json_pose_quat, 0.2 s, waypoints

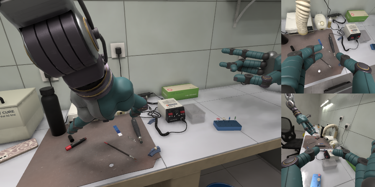R 751 -321 1022, 35 93 -7, 92 -33 21, 48, tips 0 -48 226, 37 164 207, 0 28 211, -37 164 207. L 715 182 933, 64 -25 -73, -25 -96 11, 55, tips 0 48 232, 37 -35 235, 0 -35 235, -37 -164 206. Camera 245 223 1198, 90 -23 -38, -26 -96 -4
{"right": {"position": [0.751, -0.321, 1.022], "rotation": [0.326, -0.554, -0.478, -0.598], "gripper": 0.048, "thumb": [0.000, -0.048, 0.226], "index": [0.037, 0.164, 0.207], "middle": [0.000, 0.028, 0.211], "ring": [-0.037, 0.164, 0.207]}, "left": {"position": [0.715, 0.182, 0.933], "rotation": [0.099, 0.925, -0.095, 0.355], "gripper": 0.055, "thumb": [0.000, 0.048, 0.232], "index": [0.037, -0.035, 0.235], "middle": [0.000, -0.035, 0.235], "ring": [-0.037, -0.164, 0.206]}}

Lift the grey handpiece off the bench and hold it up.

{"right": {"rotation": [0.327, -0.553, -0.478, -0.598], "gripper": 0.036, "thumb": [0.000, -0.037, 0.208], "middle": [0.000, 0.026, 0.210]}, "left": {"position": [0.721, 0.171, 0.930], "rotation": [0.081, 0.934, -0.082, 0.338], "gripper": 0.047, "thumb": [0.000, 0.040, 0.231], "index": [0.037, -0.032, 0.234], "middle": [0.000, -0.032, 0.234], "ring": [-0.037, -0.162, 0.208]}}
